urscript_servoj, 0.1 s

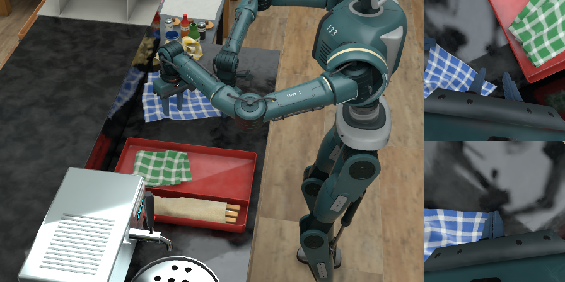R joints 89 0 -107 80 92 -73 35, 431 71 14, 1 0 -100, -71 70 0, 0. L joints 78 28 -66 68 72 -102 -9, 579 199 115, 1 0 -100, 71 70 1, 38. Torso joints 490. Base. Camera 244 1690 1359, 10 -73 -67, -99 -15 1
servoj([1.5605, -0.0001, -1.8615, 1.4014, 1.6037, -1.2772, 0.6096]) # right
rq_move(255) # right
servoj([1.3603, 0.4833, -1.1549, 1.1883, 1.2644, -1.7828, -0.1591]) # left
rq_move(167) # left
set_torso([0.490])
set_base([0.000, 0.000, 0.0000])

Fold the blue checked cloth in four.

servoj([1.5602, 0.0014, -1.8641, 1.4671, 1.5896, -1.2754, 0.6746]) # right
rq_move(244) # right
servoj([1.3609, 0.4827, -1.1549, 1.1868, 1.2644, -1.7831, -0.1597]) # left
